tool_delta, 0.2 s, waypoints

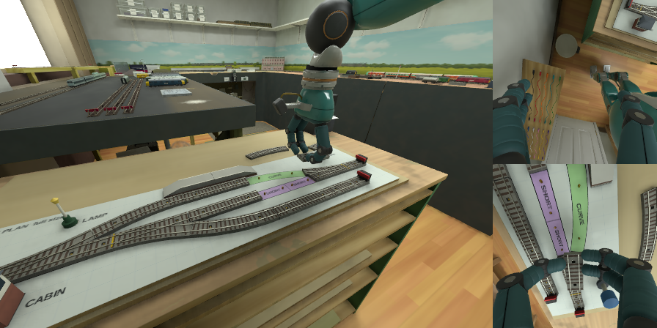R 131 186 362, 0 100 4, -28 -4 96, 20, tips 0 -21 130, 12 17 131, -12 16 131. L -388 -87 -228, 0 100 0, 79 0 61, 126, tips 0 75 145, 12 -74 147, -12 -74 147. Base. Head -43 30. Camera 255, 0 49 87, 100 0 0

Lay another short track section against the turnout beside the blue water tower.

R482478505501500485485t500511494i500492497m500491496 L500500500 B500500500 E501500
